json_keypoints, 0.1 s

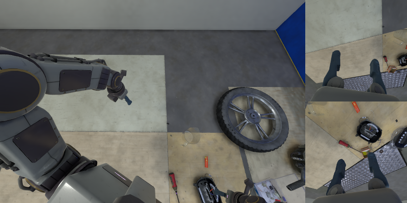R 191 -356 392, -13 0 -99, 3 -100 0, 54. L 324 269 503, 0 0 -100, 0 -100 0, 72. Base. Camera 208 28 1027, 31 18 -93, 50 -86 0
{"right": {"points": [206.7, -355.9, 511.3, 189.6, -318.9, 392.5, 192.0, -392.8, 392.2]}, "left": {"points": [323.8, 268.7, 623.2, 323.8, 222.6, 503.2, 323.8, 314.6, 503.1]}, "base": [0.0, 0.0, 0.000]}

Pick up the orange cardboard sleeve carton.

{"right": {"points": [149.9, -359.2, 473.5, 123.0, -325.1, 356.3, 126.5, -395.1, 356.1]}, "left": {"points": [323.9, 268.7, 623.1, 323.9, 222.7, 503.1, 323.9, 314.7, 503.1]}}
